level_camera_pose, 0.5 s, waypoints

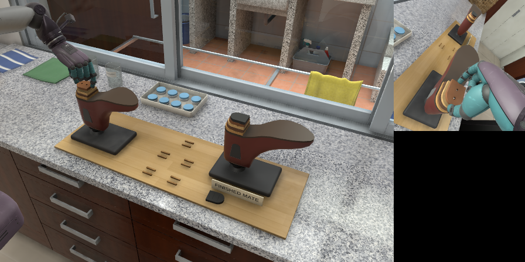R -363 559 986, 3 100 0, 89 -3 -45, 33, tips 15 12 125, 15 77 126, 6 43 69, -10 41 61, -21 39 56. Base. Camera 785, 0 61 79, 100 0 0
R409640496503600500589497455033t500500500i500500500m500500500r500500500l500500500 B500500500

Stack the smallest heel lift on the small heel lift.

R409642496503600499589497455032t499500500i500499500m500500501r500499500
